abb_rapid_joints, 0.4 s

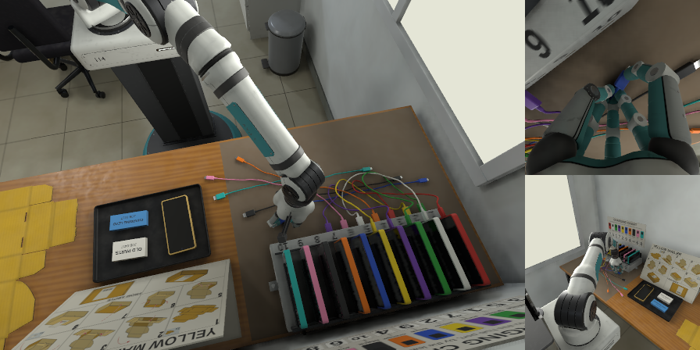R joints -35 69 56 -3 56 -149, 641 388 840, 2 -4 -100, -100 -8 -1, 0, tips 0 -8 147, 39 -14 146, 7 5 151, -3 6 151, -9 -3 151. Torso joints 734. Base. Camera 822 288 1599, -38 6 -92, 19 98 -2
MoveAbsJ [-34.5,69.1,55.6,-2.9,55.7,-148.5], vmax, fine, tool0;
g_MoveTo 0.0;
Set_thumb [0.0,-7.6,146.6];
Set_index [39.4,-13.5,145.7];
Set_middle [7.1,4.6,150.7];
Set_ring [-3.2,6.5,150.6];
Set_little [-8.7,-2.5,151.3];
Set_torso [734.1];
Set_base [0.0,0.0,0.0];

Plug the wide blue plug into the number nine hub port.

MoveAbsJ [-37.2,68.4,54.1,-11.2,60.6,-141.7], vmax, fine, tool0;
Set_thumb [0.0,-0.6,143.6];
Set_index [34.3,-10.6,144.8];
Set_middle [-4.9,-6.4,143.7];
Set_ring [4.8,-6.6,143.5];
Set_little [7.3,2.4,143.3];
Set_base [0.0,0.1,0.0];
